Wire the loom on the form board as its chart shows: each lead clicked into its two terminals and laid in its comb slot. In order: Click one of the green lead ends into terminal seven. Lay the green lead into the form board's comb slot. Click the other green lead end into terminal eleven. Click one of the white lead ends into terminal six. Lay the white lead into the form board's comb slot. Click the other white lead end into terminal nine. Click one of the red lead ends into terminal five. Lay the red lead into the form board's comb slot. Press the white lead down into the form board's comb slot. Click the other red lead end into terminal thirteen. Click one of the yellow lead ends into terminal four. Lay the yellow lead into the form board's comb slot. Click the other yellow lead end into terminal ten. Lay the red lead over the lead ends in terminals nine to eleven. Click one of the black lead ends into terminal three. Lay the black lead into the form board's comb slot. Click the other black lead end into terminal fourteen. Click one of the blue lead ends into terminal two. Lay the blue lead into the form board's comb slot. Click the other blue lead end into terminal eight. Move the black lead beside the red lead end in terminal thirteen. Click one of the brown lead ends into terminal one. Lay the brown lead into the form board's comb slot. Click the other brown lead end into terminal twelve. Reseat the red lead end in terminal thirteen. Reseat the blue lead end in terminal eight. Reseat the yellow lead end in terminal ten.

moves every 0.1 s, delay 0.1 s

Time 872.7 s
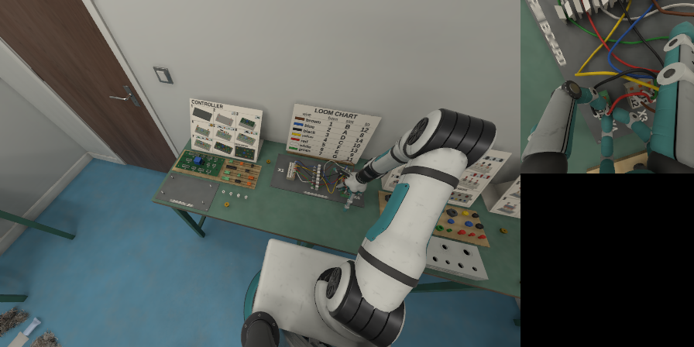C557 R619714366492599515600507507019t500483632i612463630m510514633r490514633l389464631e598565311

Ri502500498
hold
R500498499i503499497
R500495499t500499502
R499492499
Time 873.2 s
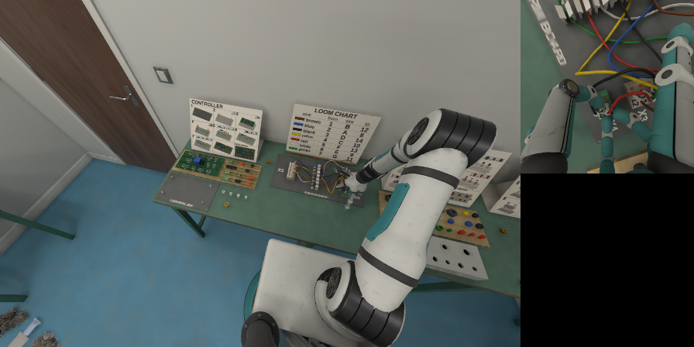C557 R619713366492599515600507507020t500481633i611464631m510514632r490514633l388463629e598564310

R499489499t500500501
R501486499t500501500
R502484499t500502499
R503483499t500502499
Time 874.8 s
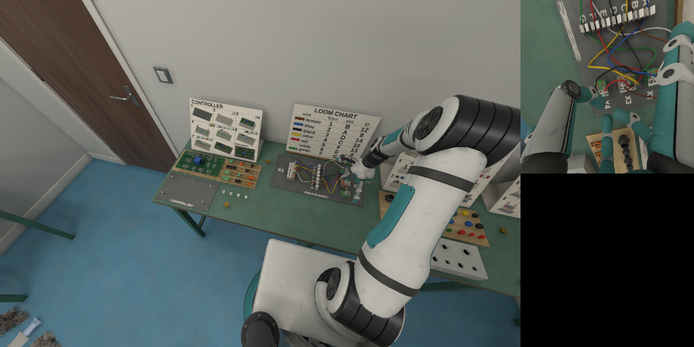C557 R616690370495600506598503520018t500483633i612464630m510514632r490514633l388463629e589552304

R474498525498487498500
R473500526498487498500
R473501525498487498500
R474500526499487499500
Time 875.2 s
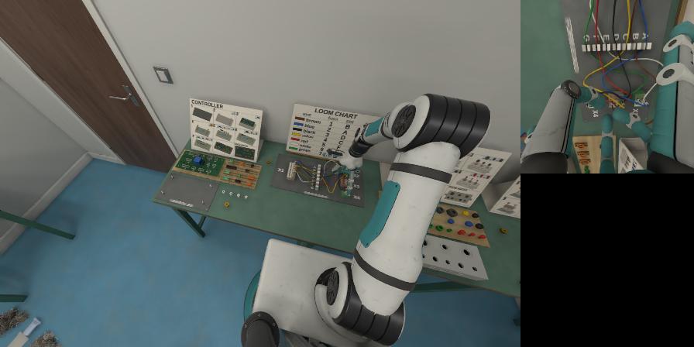C557 R605690381498600501592501539018t500483633i612464630m510514632r490514633l388463629e583556310

R474501525499487499500
R476501523499488498500
R485500514500493499500
R495499504
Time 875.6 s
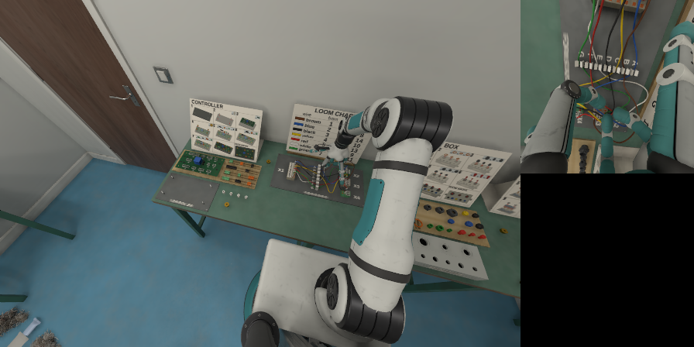C557 R596691390500600499585500553018t500483633i612464630m510514632r490514633l388463629e578561315

hold
hold
hold
R485497502502500497500
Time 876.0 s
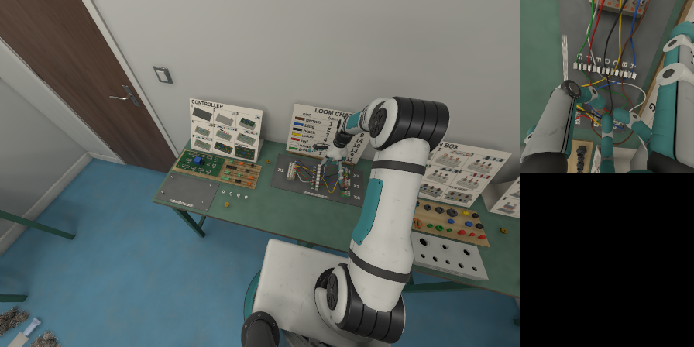C557 R595691390500600500585500553018t500483633i612464630m510514632r490514633l388463629e578561315

R469495506504500494500
R461494507504500493500
R463496506504500493500
R466497506505500493500
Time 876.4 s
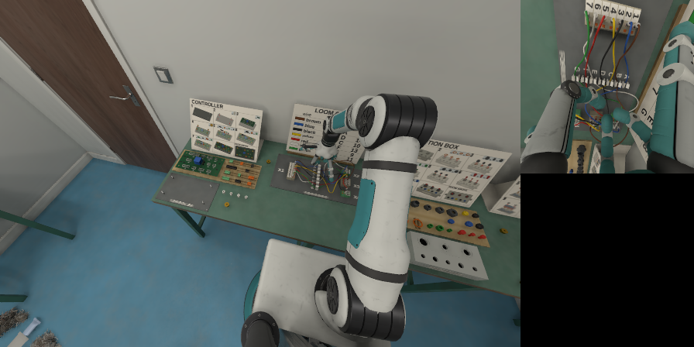C557 R581689393509599505584489553018t500483633i612464630m510514632r490514633l388463629e569558315

R468499505505500492500
R469500505505500492500
R468502505506499492500
R469503504506499491500
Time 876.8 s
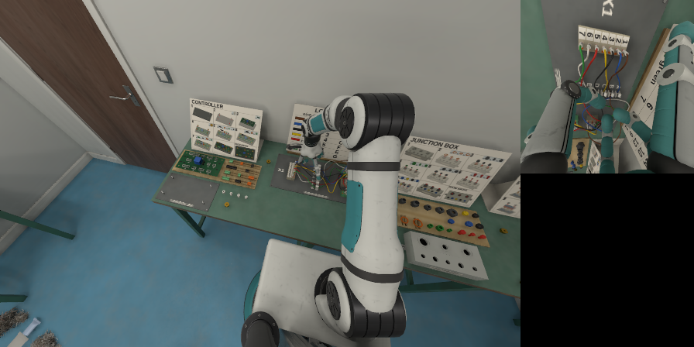C557 R568689396521597513582475551018t500483633i612464630m510514632r490514633l388463629e559557315

R470503504505500491500
R470503505505500492500
R472503505506500492500
R483501502
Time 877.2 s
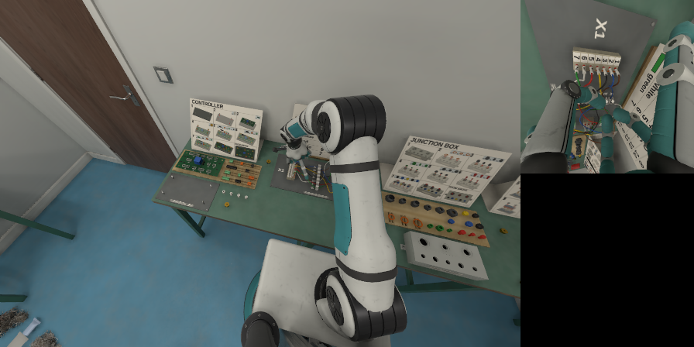C557 R555691399533592521578461549018t500483633i612464630m510514632r490514633l388463629e549560316

R494499500
hold
R501499499500500500500
hold
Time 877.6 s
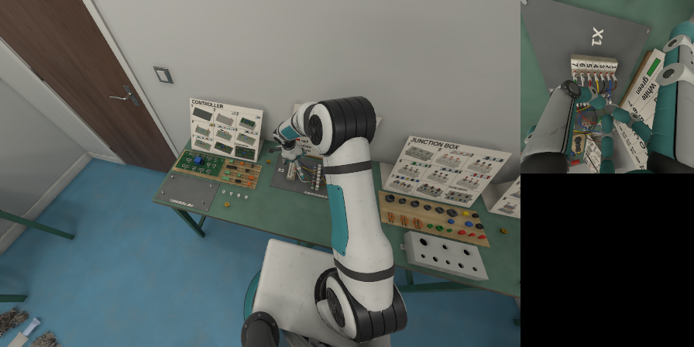C557 R553691399534591522577459549018t500483633i612464630m510514632r490514633l388463629e547561316

Rt500505505i504499495m496495501r504495501l500500499
Rt500507505m507510506r493510506
Rt500507505m507510506r493510506l501501500
Rt500507504i505498495m507510506r493510506
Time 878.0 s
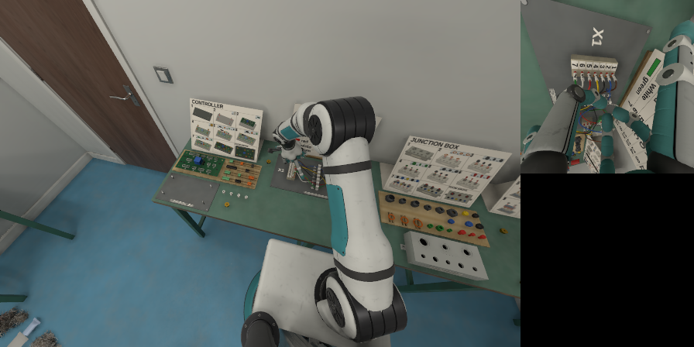C557 R553691399535591522577459549023t500489638i612464630m514519637r486519637l389464630e547561316

Rt500507503m508510505r492510505
Rt500507501m508510504r492511504
Rt500504501i503499497m507509504r492511504
Rt500501501m505506503r492511503
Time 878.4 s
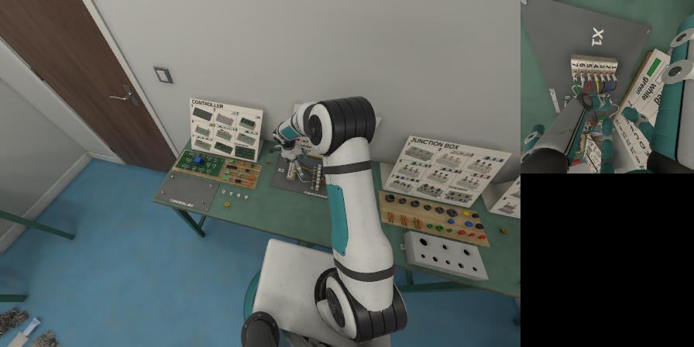C557 R553691399535591522577459549037t500497641i617462625m522530643r477531643l390465631e547561316

Rt500498503m503505503r492511502
Rt500495505m503504503r492512502
Rt500496504m502503502r491512501
Rr491512500
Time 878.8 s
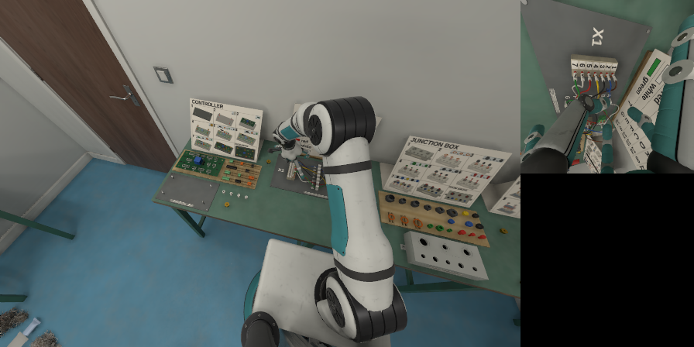C557 R553691399534591522577459549056t500492646i617462625m526536647r467545646l390465631e547561316

Rr491512499
Rr491512499
Rr491512498
Rr491512497
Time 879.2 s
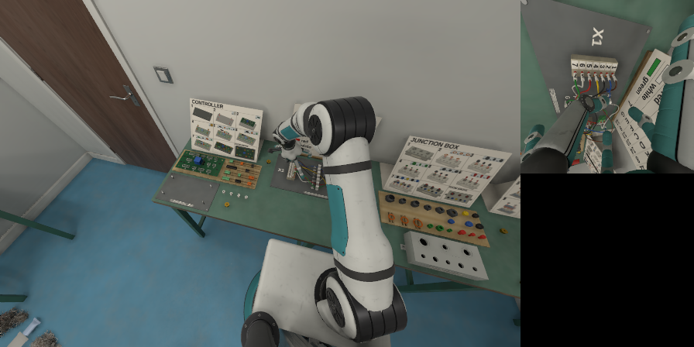C557 R553691399535591522577459549069t500492647i617462625m526536647r456560645l390465631e547561316

R502498498r491512496
Rr492512496
Rr492512495
Rr493510496
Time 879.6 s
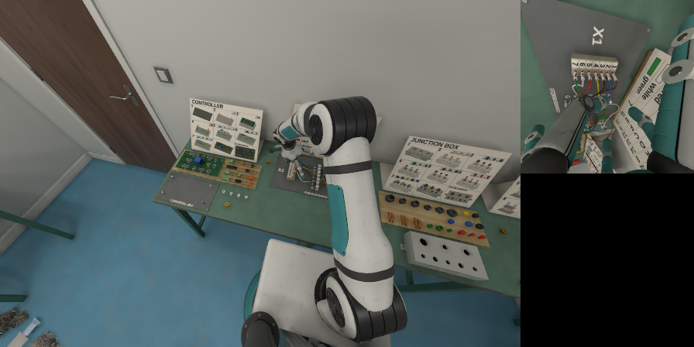C557 R554691399534591522577459549081t500492647i617462625m526536647r446575640l390465631e547560316

Rr494508496
R502500501498500504500r495506497
R505502503493500511500r496505498
R508503506490500516500r497504498
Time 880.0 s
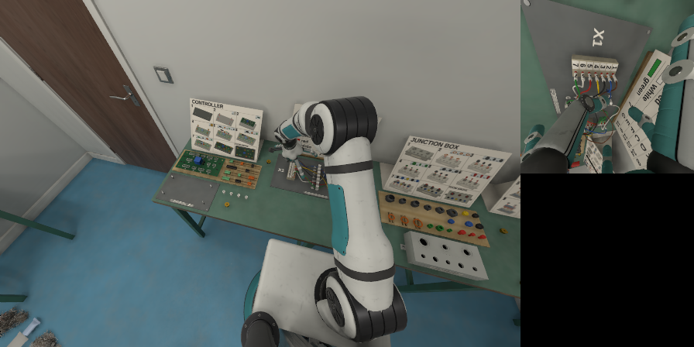C557 R554692400528594517580467550088t500492647i617462625m526536647r439584636l390465631e550561317

R509503507489500518500r497504498
R508505506490500518500r497504498
R506507505492500515500r497504498
R504510502494500510500r497504497
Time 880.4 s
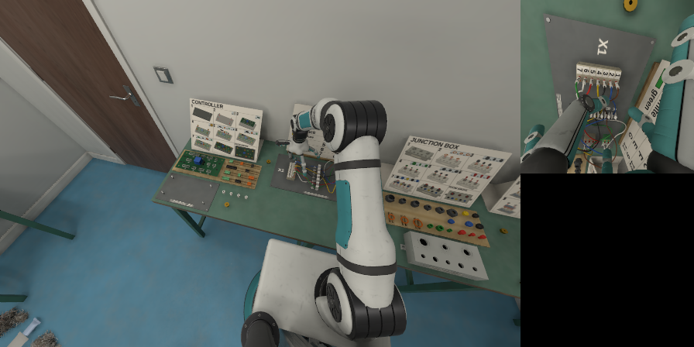C557 R556695403503600502585497553093t500492647i617462625m526536647r435590633l390465631e558567321

R502512500r497504497
R501510499r497504497
R501505498r498503497
hold
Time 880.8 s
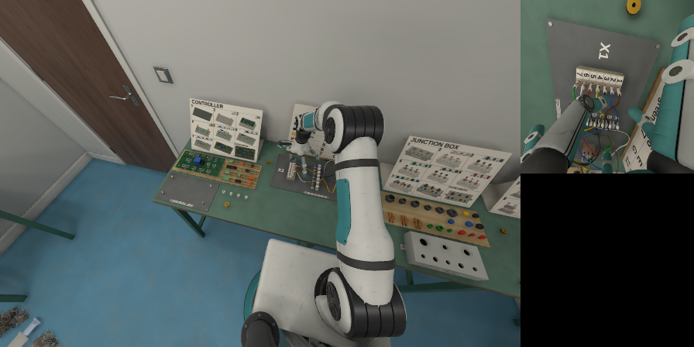C557 R557699403501600500585500553096t500492647i617462625m526536647r432594630l390465631e559571324

hold
hold
R501503499
R501507499
R501508499
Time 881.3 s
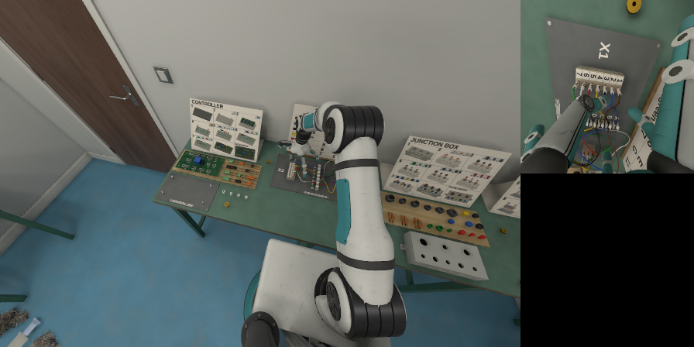C557 R557700403501600500585499553095t500492647i617462625m526536647r433592631l390465631e559572324

R501507499
R502505499
R502505499
R502505499
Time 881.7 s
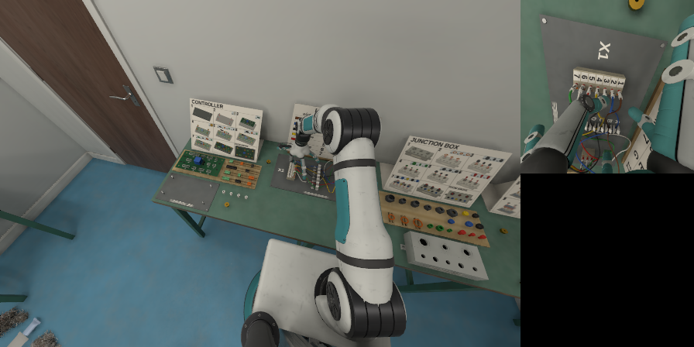C557 R557703403501600500585499553095t500492647i617462625m526536647r433592631l390465631e560574325

R502505498
R502504498
R501504498
R501504498500500501500
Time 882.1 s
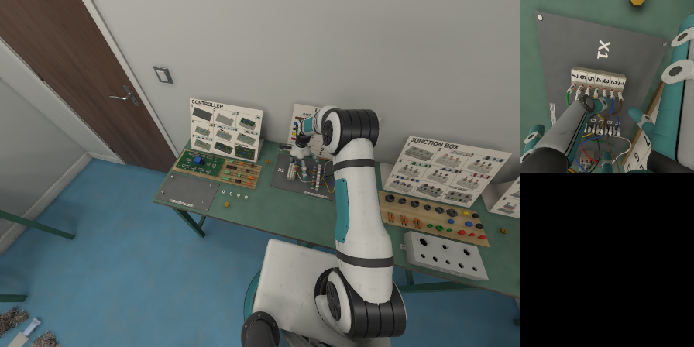C557 R558705403501600500585499553093t500495645i617462625m526536647r433592631l390465631e560575326

R501504498
R501504498
R500505498
hold
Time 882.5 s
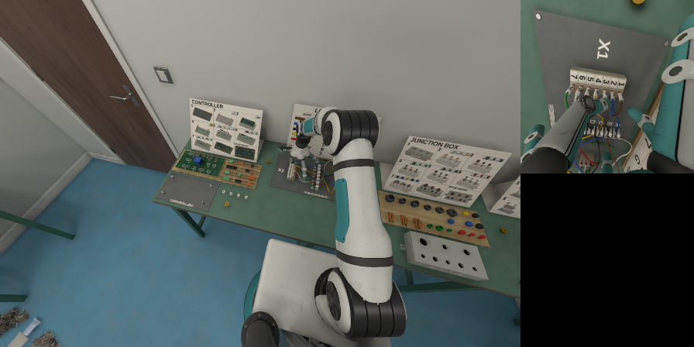C557 R558706403500600500585500553092t500497644i617462625m526536647r433592631l390465631e560576327

hold
hold
R501498498
R501494498
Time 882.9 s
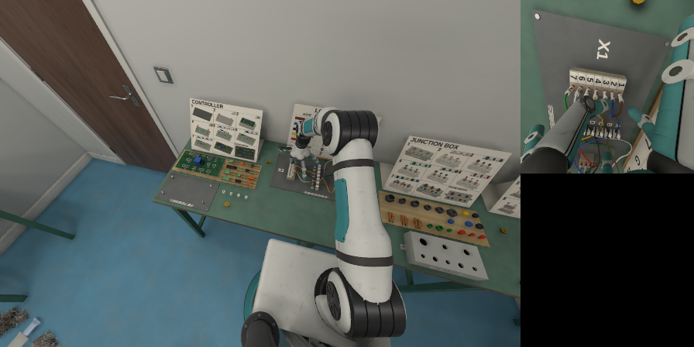C557 R558706403500600500585500553092t500497644i617462625m526536647r433592631l390465631e560575326

R500491498
R500488498
R501480498
R502473498
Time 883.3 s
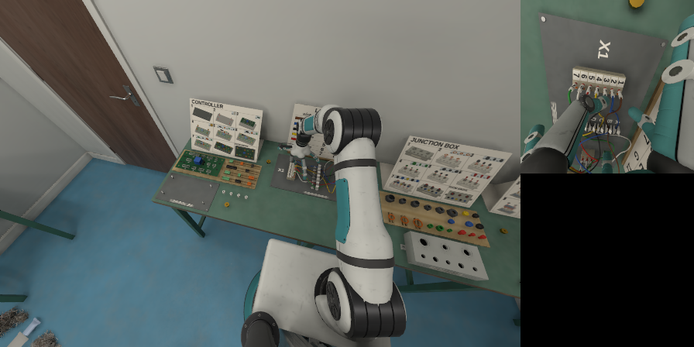C557 R558701402500600500585500553095t500492647i617462625m526536647r433592631l390465631e560572324

R508470499
R516474498
R530483497
R541491496500499500500
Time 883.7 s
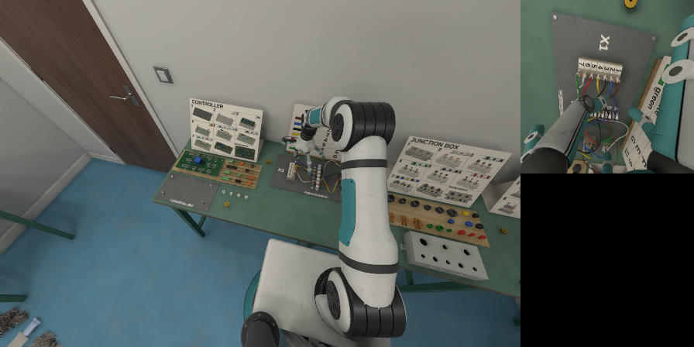C557 R565691402500600500585500553095t500492647i617462625m526536647r433592631l390465631e564566321

R546496496
R547497496500499500500
R547498496
R548498496
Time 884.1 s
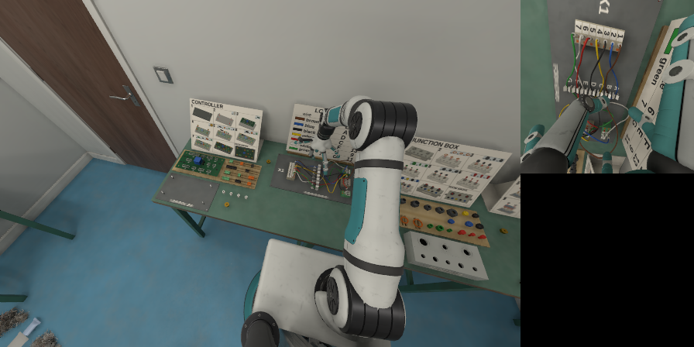C557 R587690401499600500584500554095t500492647i617462625m526536647r433592631l390465631e573566320

R548498496
R548498496500499500500
R547498496
R547498495
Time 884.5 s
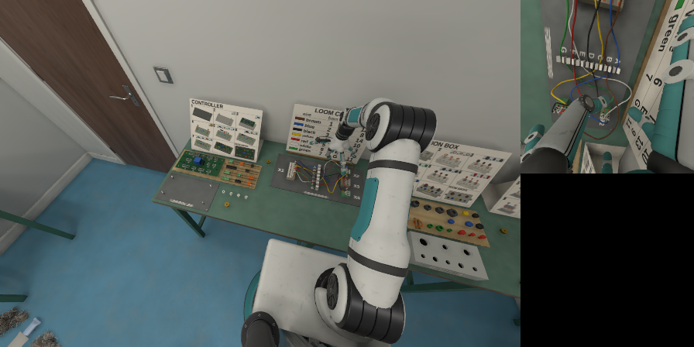C557 R604689400499600500583501555095t500492647i617462625m526536647r433592631l390465631e582568319

R544499496
R539501496
R531505498500499499500
R524508499
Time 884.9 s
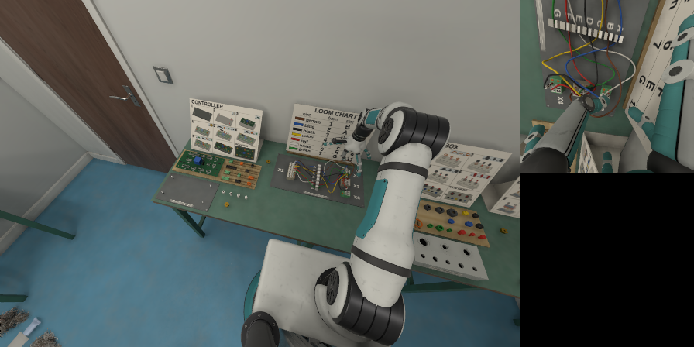C557 R621690399499600500583500556095t500492647i617462625m526536647r433592631l390465631e590572319

R519511500
R516512500
R509508499
R503502499
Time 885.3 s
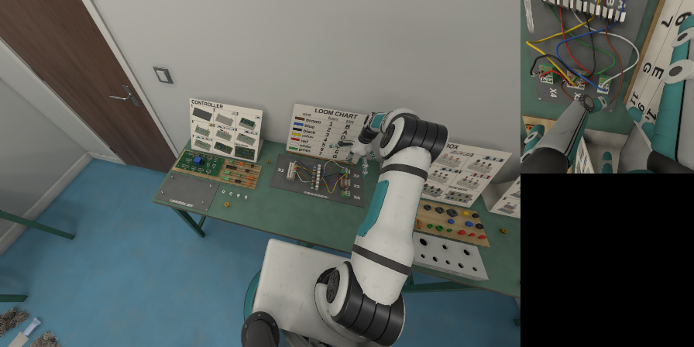C557 R628695400500600500583500556095t500492647i617462625m526536647r433592631l390465631e594577320

hold
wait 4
R499499499
hold
hold
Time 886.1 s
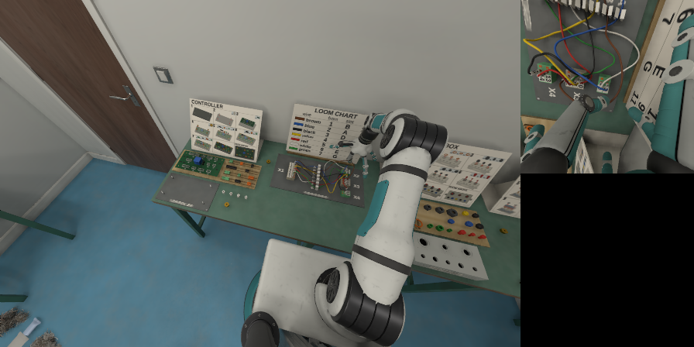C557 R627695400500600500583500556095t500492647i617462625m526536647r433592631l390465631e594577320

hold
R500504499
R501510499
R501512499
R501511500
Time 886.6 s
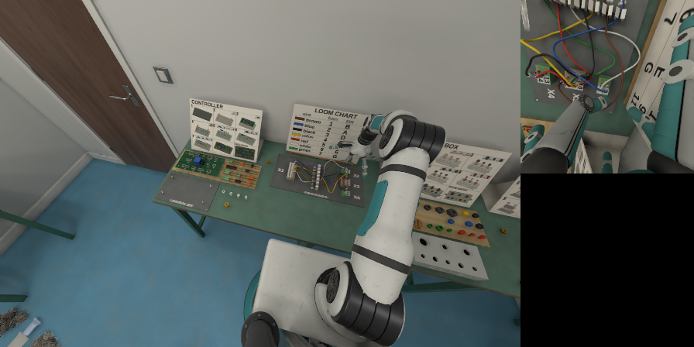C557 R628698400500600500583500556095t500492647i617462625m526536647r433592631l390465631e594579321

R502509500
R503507501
R502507500
R501507499
